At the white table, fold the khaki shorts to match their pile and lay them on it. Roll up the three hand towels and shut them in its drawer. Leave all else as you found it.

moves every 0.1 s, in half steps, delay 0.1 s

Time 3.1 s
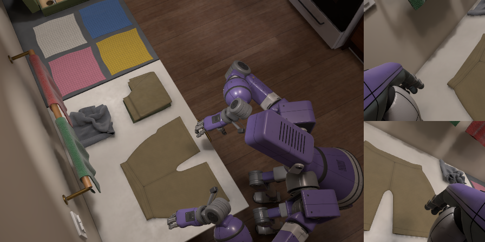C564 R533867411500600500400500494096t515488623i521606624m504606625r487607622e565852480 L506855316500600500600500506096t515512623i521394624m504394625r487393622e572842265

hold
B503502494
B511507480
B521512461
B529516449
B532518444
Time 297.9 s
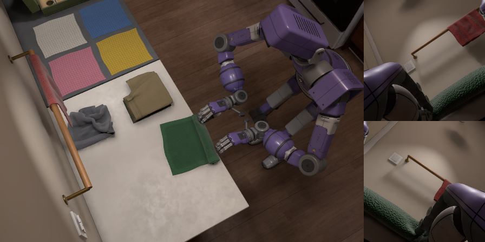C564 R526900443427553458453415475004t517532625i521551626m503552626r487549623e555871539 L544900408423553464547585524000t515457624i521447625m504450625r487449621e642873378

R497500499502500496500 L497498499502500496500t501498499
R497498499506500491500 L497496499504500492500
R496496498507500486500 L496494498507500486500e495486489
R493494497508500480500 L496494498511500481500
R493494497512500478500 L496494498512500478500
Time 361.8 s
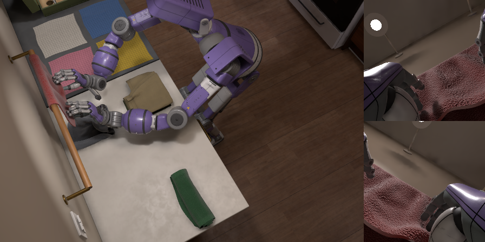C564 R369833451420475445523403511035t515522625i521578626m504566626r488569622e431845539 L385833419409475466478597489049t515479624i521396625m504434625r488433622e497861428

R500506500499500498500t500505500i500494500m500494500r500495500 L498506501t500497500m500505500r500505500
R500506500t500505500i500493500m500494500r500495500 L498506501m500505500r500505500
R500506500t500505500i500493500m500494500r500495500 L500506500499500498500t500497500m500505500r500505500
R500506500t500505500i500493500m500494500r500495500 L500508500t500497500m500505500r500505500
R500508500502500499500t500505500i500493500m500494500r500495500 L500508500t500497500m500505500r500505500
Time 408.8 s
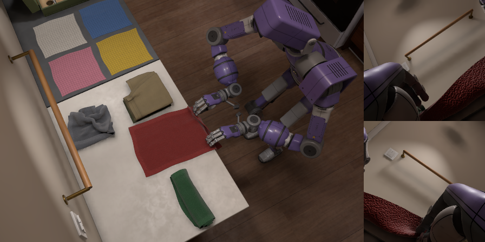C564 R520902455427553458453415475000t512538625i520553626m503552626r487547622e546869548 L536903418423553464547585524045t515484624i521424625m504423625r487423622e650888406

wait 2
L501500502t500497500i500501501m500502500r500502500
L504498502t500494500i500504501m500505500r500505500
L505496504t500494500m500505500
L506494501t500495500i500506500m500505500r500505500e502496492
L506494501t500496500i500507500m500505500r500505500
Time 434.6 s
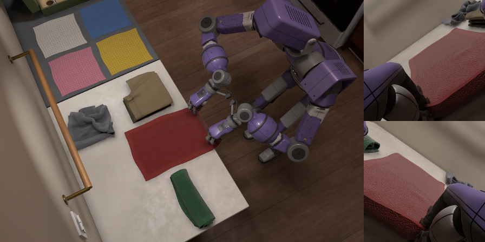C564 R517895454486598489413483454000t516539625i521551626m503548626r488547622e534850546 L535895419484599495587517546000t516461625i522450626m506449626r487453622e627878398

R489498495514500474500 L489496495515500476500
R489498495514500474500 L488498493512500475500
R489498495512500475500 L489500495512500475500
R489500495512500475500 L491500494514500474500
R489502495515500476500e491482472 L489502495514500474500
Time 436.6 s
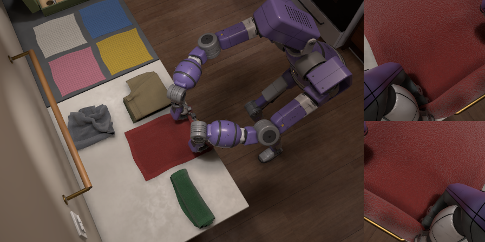C564 R509897450561574528434567465000t516539625i521551626m503548626r488547622e532840510 L527897415558574534566433534000t516462625i522450626m506450625r487453622e590852406

hold
hold
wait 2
R498500501493500512500 L499500498492500513500t505458476
R497500499486500526500t503535482i499483492m501493495r499505501 L496500498486500526500t504467483i497519491m498508495r500495501
R498498501483502533500t500508495i500505499m500512500r499517501 L499498498483500533500t501493496i499498499m499491499r499483501e544530465
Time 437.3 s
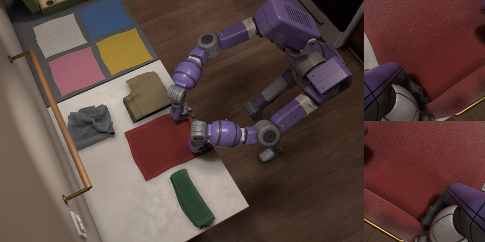C564 R508898449556579526430561463000t516539625i521551626m503548626r488547622e531841516 L527898414553579531570439537000t516462625i522450626m506449625r487453622e594855404

R497496499482502531500t499483499i501519500m500520500r498526500 L497496499483500533500t499517500i500480500m498478500r498475500
R496496498482500531500t499476500i502522499m501522500r501520500e493500550 L497496499484500530500t500522500i499476499r500482499
R496496498482500531500t500474501i501520499m502518499r502509499 L496496498484500530500t500524500i499477498m499482500r502491499
R496494498482500531500t500489500i500513499m502514499r501506499 L496494498483500533500t500510500i499490500m500493500r502493499
R499496498484500530500t500498500i500502500m501506500 L497494499485500532500t500502500
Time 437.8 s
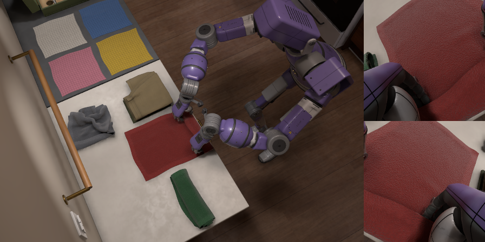C564 R506897449530595511416531456042t515518624i521576625m504573625r488572622e530842529 L525897413526595518584469544042t515482624i521424625m504426625r487429622e605862397

R496496498486500526500m500501500 L496498498486500526500i500501501r500496500
R493502497488500522500i500497500r500501500 L493502497488500522500
R492504496489500519500i500498500 L492504496489500519500
R494504494491500518500 L492504496491500518500
R492504496491500518500 L492504496491500518500
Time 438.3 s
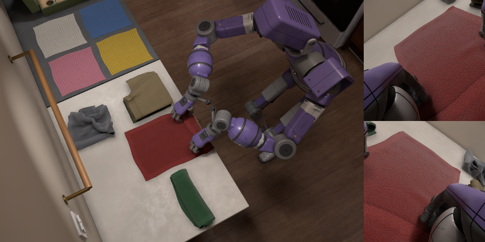C564 R504897447507600500411506454043t515518624i521576625m505576625r487576621e531845535 L522897412504600506588494546043t515482625i521424626m504425625r488424622e612866395

R493504497489500519500 L493504497489500519500
R493502497489500519500 L493502497489500519500
R493502497491500518500e502506511 L495502496491500518500
R496500498493500512500 L496502498495500511500
R497500499 L499502498498500504500
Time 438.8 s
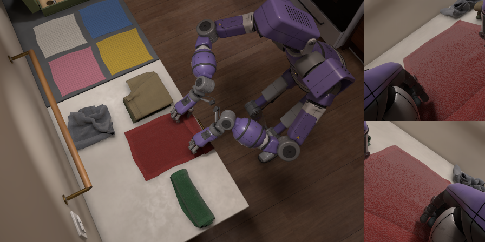C564 R502898446490599491412487454042t515518624i521575625m505576625r487576621e532847538 L520898411487599497588513546043t515482625i521424626m504425625r488424622e616869395

hold
hold
R502494499 L501494502
R503488501499500503500 L501488502499500503500
R504484502 L503484501
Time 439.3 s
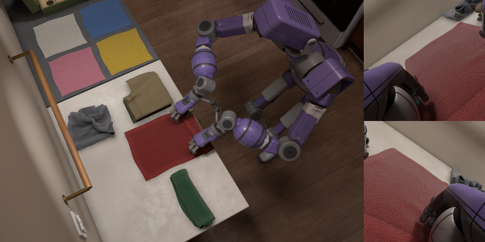C564 R502896446489599490412485454042t515518624i521575625m505576625r487576621e532847538 L520896411485599496588515546043t515482625i521424626m504425625r488424622e617869394

R502486503499500503500 L503486501499500503500e502492492
R501486502498500504500 L503486501498500504500
R503488501 L503486501
R503492501
L500496500
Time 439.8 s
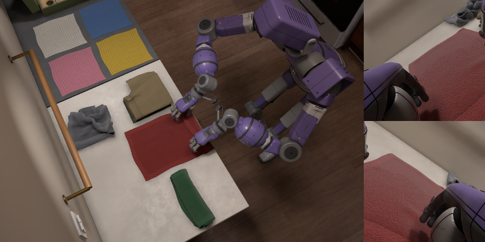C564 R502893446486598489413483455042t515518624i521575625m505576625r487576621e531846539 L521893411483598495587517546043t515482625i521424626m504425625r488424622e617868393

hold
hold
R507500503501500497500 L506500506501500497500
R514500507502500496500 L516500509502500496500
R521500513504500495500 L522500512504500495500
R524500515504500492500 L525500512504500492500
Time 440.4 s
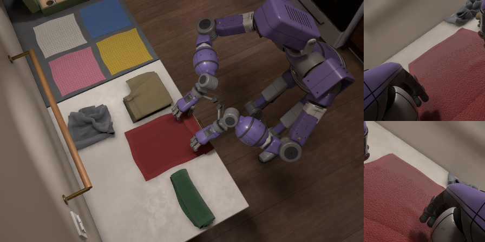C564 R504893447488599490412485454042t515518624i521575625m505576625r487576621e531846540 L523893412485599496588515546043t515482625i521424626m504425625r488424622e618868393

R529500514 L527500515
R529502514502500496500 L529502514502500496500
R527502515 L529502514
R523502513500500500500e502498513 L525502512500500500500
R523514513495500511500e507508517 L522514512494500509500
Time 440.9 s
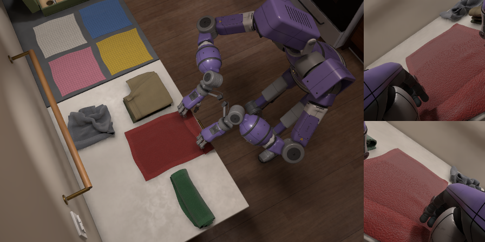C564 R512893451492599492412489454042t515518624i521575625m505576625r487576621e532846543 L530893416488599498588511546043t515482625i521424626m504425625r488424622e621870392

R522526512490500521500 L522526512489500519500
R518530509487500523500 L517530510486500526500
R511528505485500524500 L509528506486500526500
R504526502486500526500 L504526502487500523500
R503524501488500525500 L503524501487500523500e532516505
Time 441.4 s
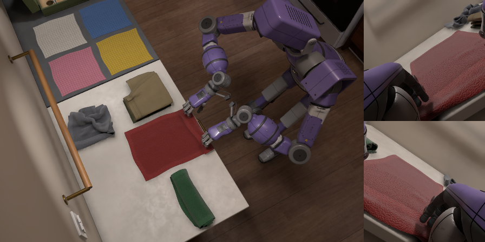C564 R515900453471594481417465457042t515518624i521575625m505576625r487576621e536854548 L534900418468594487583534544043t515482625i521424626m504425625r488424622e633876394

R503520501490500521500 L503520501488500522500
R502516499491500516500 L501516502492500517500
R500512500493500512500 L500512500493500512500
R500508500496500508500 L500510500496500508500
R500506500498500504500
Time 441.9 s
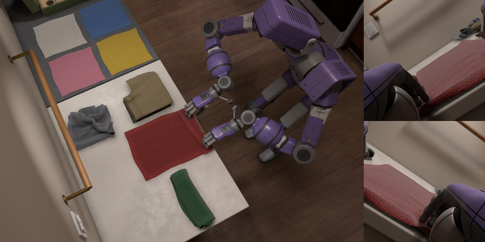C564 R515903453458587474423451460042t515518624i521575625m504576625r487576621e540860549 L534903418455587480577549540043t515482625i521424626m504425625r488424622e638879395

Rm499499501
Li501501500
R500500500
R500502500499500503500e497496499 L500502500499500503500
R501506502493500514500e506508501 L503506501493500514500
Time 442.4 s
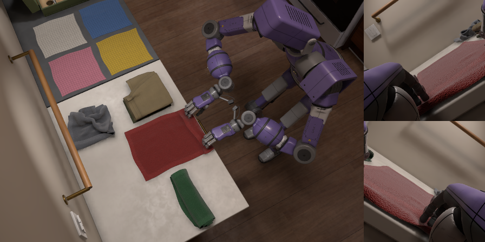C564 R515903453455585473424448460042t515518624i521575625m504575626r487576621e540860549 L534903418452585479576552540043t515482625i521424626m504424625r488424622e638879396

R505510504486500526500 L507512503486500526500
R508512504485500527500 L508512504485500527500
R508512504486500526500m500499499 L509510506486500526500m500501500
R508512504488500525500 L508512504488500525500
R509510503488500522500 L508510504487500523500i499502499e516512513
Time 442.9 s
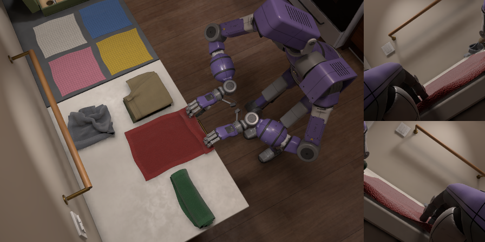C564 R516905454438570464438429467043t515518624i521576625m504576625r487576621e544867549 L535905418435570470562571533043t515482625i522424626m504424625r488424622e646884400

R509510503487500521500m501499500 L506510506488500522500
R507508503487500521500e509516492 L505508504490500521500m500502500
R505508504491500518500m501498500 L507508503491500518500
R507506503493500514500i499499500 L508508504493500514500
R508504504496500508500 L508504504494500509500i500501500
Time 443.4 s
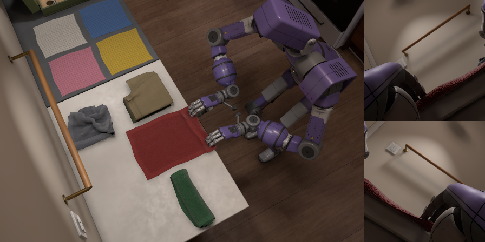C564 R518907454427554458452416475043t515518624i521576625m505576626r487576622e547871548 L536907419424554464548584525043t515482625i521425625m504424626r488424622e648886403

R508502504m500498499 L508502504498500504500
R508500504 L508502504
R508500504i500498500m499498499 L508500504
R508502504 L508500504m499502499
R508502504 L508502504i501501501
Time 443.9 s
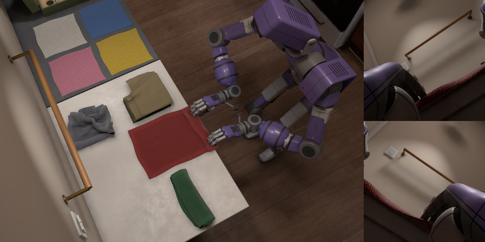C564 R520907455427553458453415475042t515518624i520575625m504575625r487576622e548872549 L538907420423553464547585525042t515482625i521425625m504424626r488424622e649887404

Rm500499500 Lm500502499
Ri501499500
Li500501500
Lm500502500
R500500500498500501500t500503500i500496500m500497500r500497500 L500500500t500497500i500505500m500504500r500503500
R499498498497500507500t500505500i500494500m500495500r500495500 L499498498498500504500t500495500i500507500m500505500r500505500
R496498498497500509500t500505500r500495500 L496498498496500508500t500495500m500505500r500505500
